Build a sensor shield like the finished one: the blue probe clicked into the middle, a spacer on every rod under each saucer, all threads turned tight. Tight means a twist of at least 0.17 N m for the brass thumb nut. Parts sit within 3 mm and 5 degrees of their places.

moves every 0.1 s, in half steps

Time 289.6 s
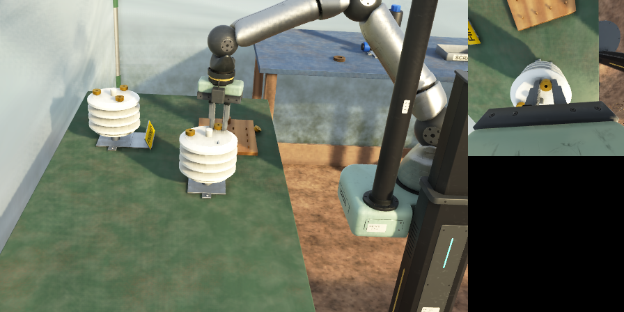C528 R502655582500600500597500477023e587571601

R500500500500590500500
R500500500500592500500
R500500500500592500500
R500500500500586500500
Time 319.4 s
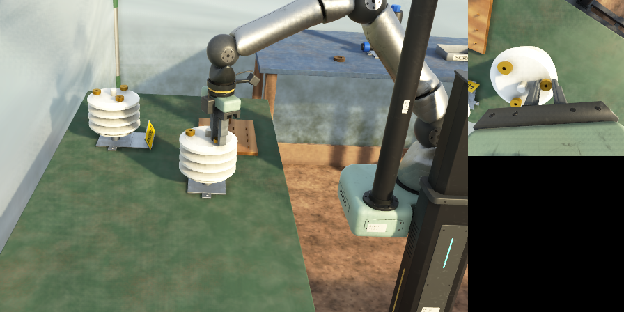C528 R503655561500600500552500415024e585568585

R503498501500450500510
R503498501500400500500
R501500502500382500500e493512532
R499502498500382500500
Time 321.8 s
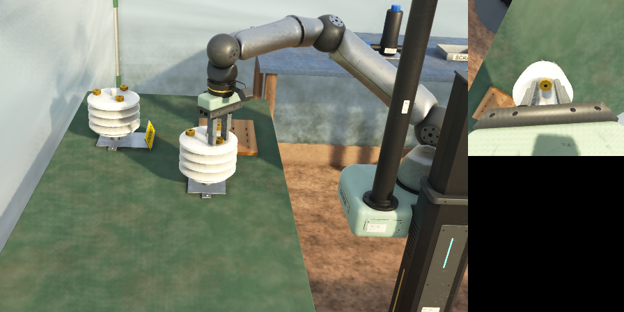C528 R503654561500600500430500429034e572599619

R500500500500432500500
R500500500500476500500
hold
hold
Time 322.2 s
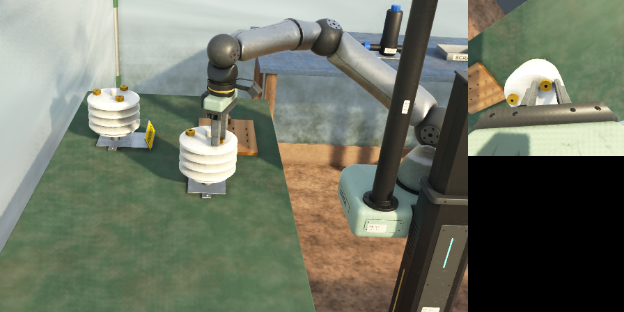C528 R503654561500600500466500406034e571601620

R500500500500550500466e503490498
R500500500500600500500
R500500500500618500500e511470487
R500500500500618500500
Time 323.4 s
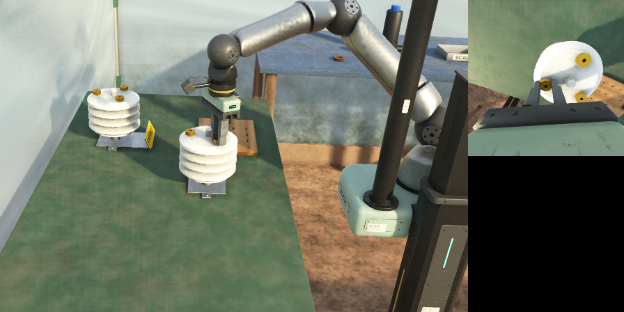C528 R503655561500600500461500592022e578582608

R500500500500618500500
R500500500500618500500
R500500500500618500500e510478469
R500500500500618500500
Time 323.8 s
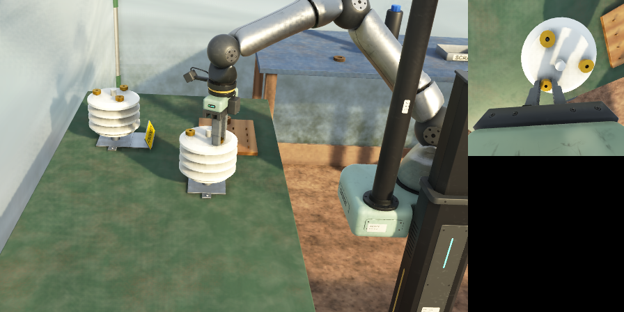C528 R503655561500600500537500593022e581576602

R500500500500618500500
R500500500500618500500e508482470
R500500500502616499500
R500500500502618499500
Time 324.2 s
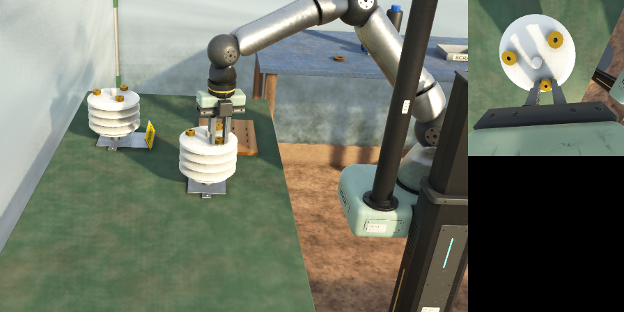C528 R503655561500600500598500518022e583572595

R500500500500618500500
R500500500500618500500e506488474
R500500500500618500500
R500500500500610500500
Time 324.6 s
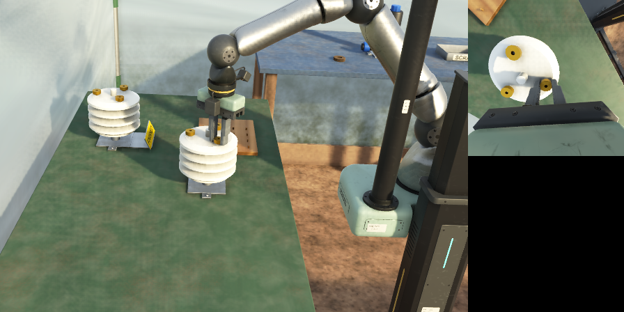C528 R503655561500600500575500434022e585569588

R500500500500568500500
hold
hold
hold
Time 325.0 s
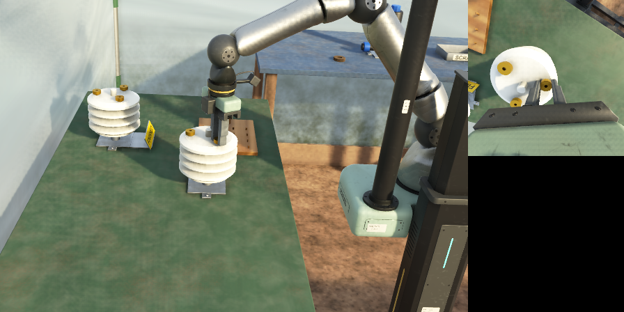C528 R503655561500600500552500415022e585568586

R500500500502450499512
R500500500502400499500
R498500501500384500500e492512535
R500498500498382501500
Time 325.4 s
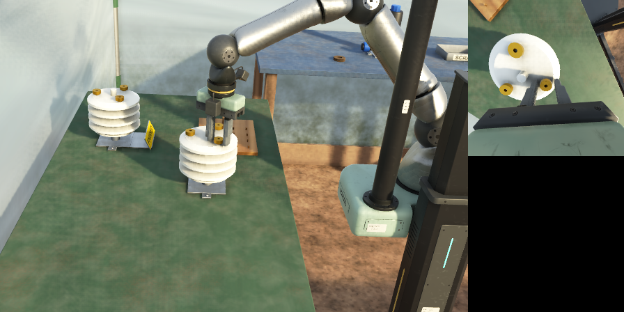C528 R503655561500600500591500459034e584570590

R500500500500382500500
R500500500500382500500
R500502500500382500500e490520536
R501500502500382500500
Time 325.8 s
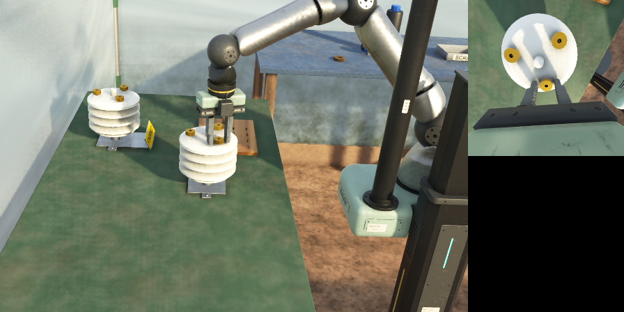C528 R503655561500600500589500546034e583573597

R500500500500384500500
R499500498500384500500e487524533
R500500500502382499500
R500500500500382500500
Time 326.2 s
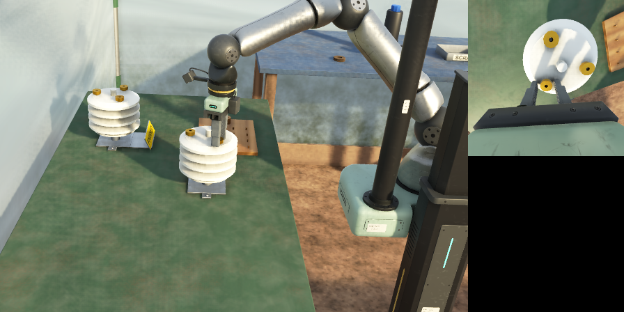C528 R503654561500600500520500598034e580578604

R502500499500382500500e487528530
R499502503500382500500
R498502501500382500500
R501500497502382499500e484532525
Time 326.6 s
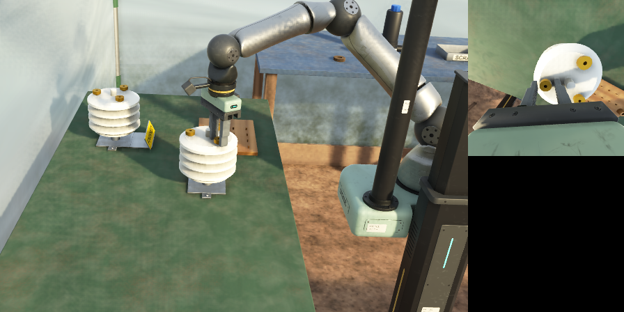C528 R503655561500600500436500577034e578584610

R501500497502382499500
R498502501500384500500
R501500502500384500500e486536524
R502500499500382500500
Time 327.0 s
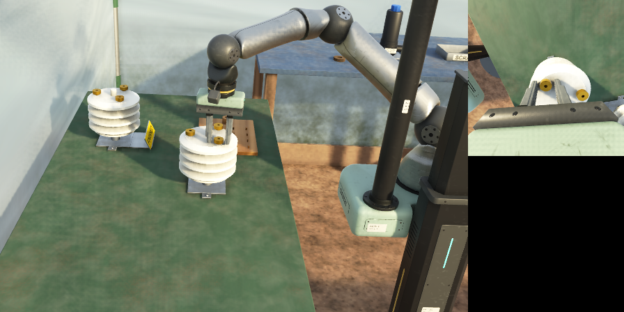C528 R503654561500600500400500499034e574592616

R500500500500382500500
R500500500500382500500e485534513
R500502500500382500500
R498502501500390500500
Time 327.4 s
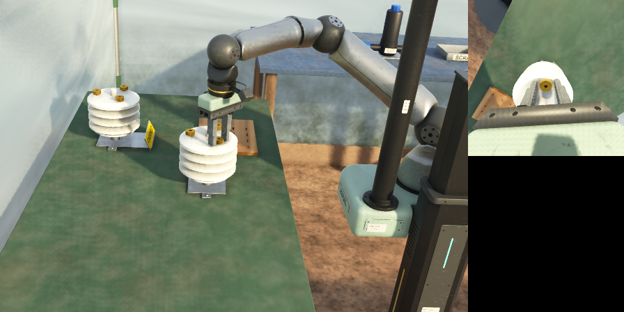C528 R503655561500600500439500421034e572599619

R500498500500432500500e492520507
R500500500500476500500
hold
hold
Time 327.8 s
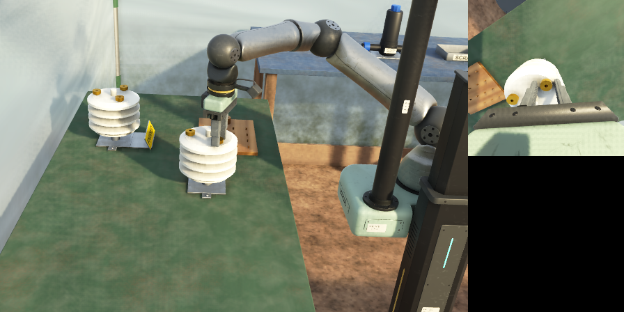C528 R503655561500600500466500406034e571602620

R499500498500550500466
R500500500500600500500e509472488
R502500499500618500500
R502498499500618500500e512468484
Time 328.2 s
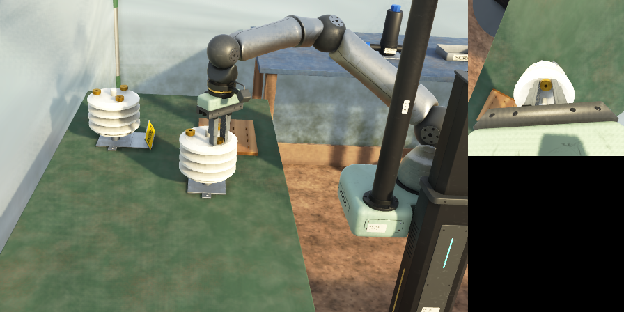C528 R503655561500600500419500442024e573596618

R501498497500618500500
R501500497500618500500e512468481
R499500498500618500500
R499500498500618500500e511468480
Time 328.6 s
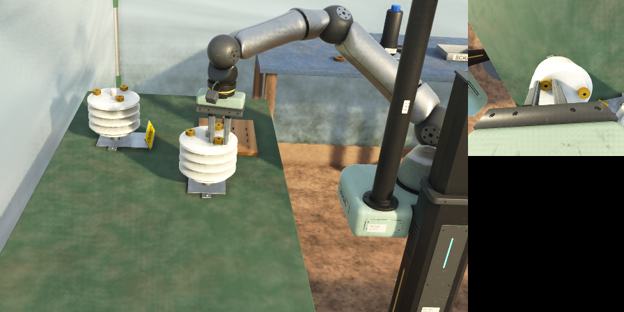C528 R503655561500600500404500527024e576589614

R499500498500618500500
R499500498500618500500
R499500498500618500500e513472474
R499500498500618500500
